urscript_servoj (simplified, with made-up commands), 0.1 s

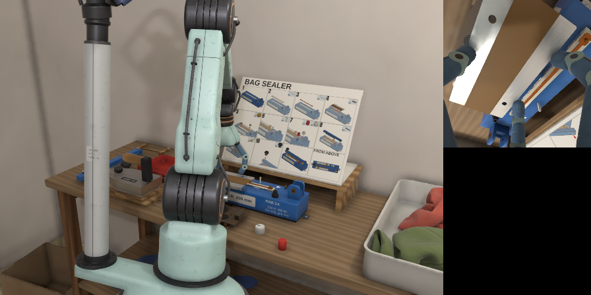R joints -13 7 118 -4 46 26, 366 84 126, -1 -2 -100, 98 -17 -1, 90, tips 0 -59 146, 42 27 147, -42 27 147. Torso joints 204. Base. Camera -791 -347 665, 87 33 -35, 35 -94 -1
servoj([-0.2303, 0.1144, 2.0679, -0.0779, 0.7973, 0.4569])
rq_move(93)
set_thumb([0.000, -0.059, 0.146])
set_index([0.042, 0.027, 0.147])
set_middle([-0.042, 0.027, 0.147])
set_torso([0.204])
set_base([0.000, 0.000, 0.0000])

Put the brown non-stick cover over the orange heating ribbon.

servoj([-0.2322, 0.1324, 2.0634, -0.0625, 0.7801, 0.4608])
rq_move(120)
set_thumb([0.000, -0.054, 0.147])
set_index([0.040, 0.023, 0.146])
set_middle([-0.040, 0.023, 0.146])
set_base([0.000, 0.000, -0.0001])
